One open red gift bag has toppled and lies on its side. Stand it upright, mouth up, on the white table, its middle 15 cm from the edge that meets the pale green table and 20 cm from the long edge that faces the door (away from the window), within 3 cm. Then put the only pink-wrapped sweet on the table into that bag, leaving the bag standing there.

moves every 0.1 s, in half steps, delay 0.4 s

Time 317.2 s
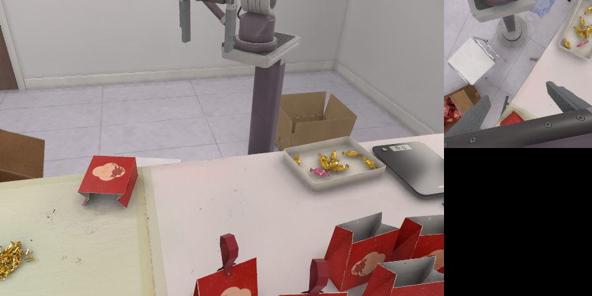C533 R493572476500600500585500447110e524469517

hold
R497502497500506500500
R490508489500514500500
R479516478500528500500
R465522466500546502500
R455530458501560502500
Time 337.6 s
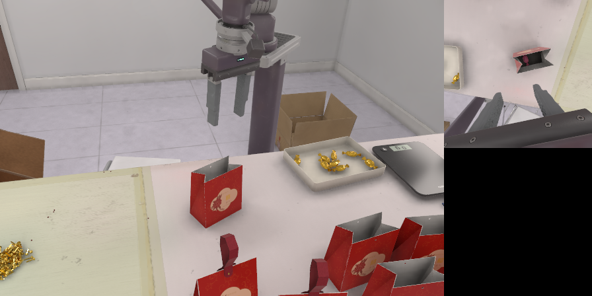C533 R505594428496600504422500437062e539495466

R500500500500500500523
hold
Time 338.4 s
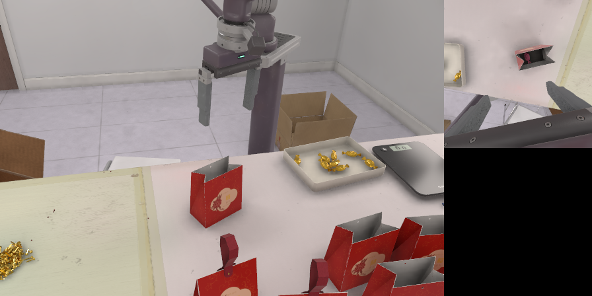C533 R506594430496600505422500437110e540493468

hold
hold
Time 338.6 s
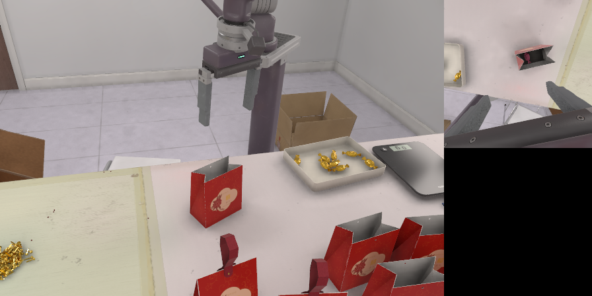C533 R506594430496600505422500437110e540493468

hold
hold
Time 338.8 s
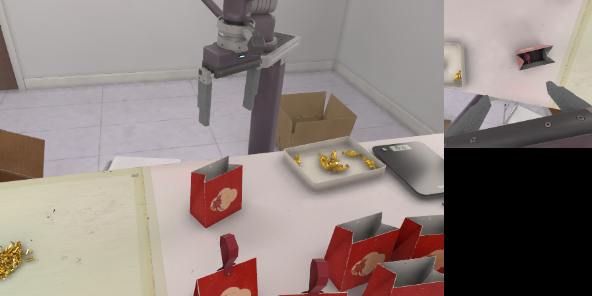C533 R506594430496600505422500437110e540493468

hold
hold
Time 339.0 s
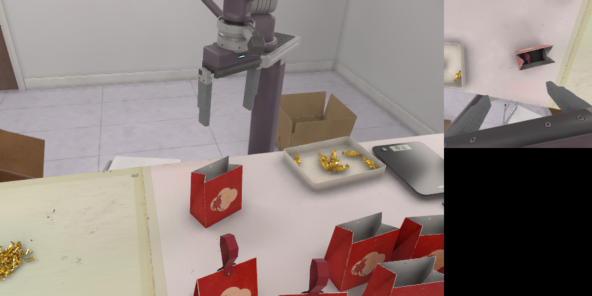C533 R506594430496600505422500437110e540493468

done
